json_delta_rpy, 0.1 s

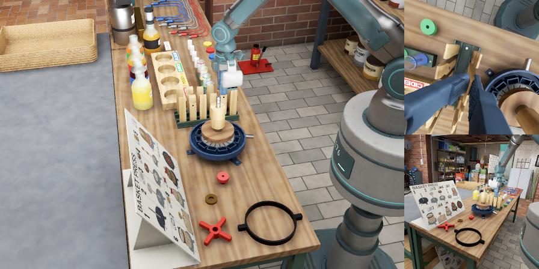R 505 -354 144, 0 0 -100, -11 99 0, 6. Camera 700 940 1034, -7 -76 -65, -100 9 -1

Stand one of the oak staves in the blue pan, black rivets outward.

{"arm": {"position": {"x": -1.1, "y": 7.5, "z": 22.6}, "rotation": {"roll": 0.3, "pitch": 0.4, "yaw": -0.5}, "grip": 0.00}}
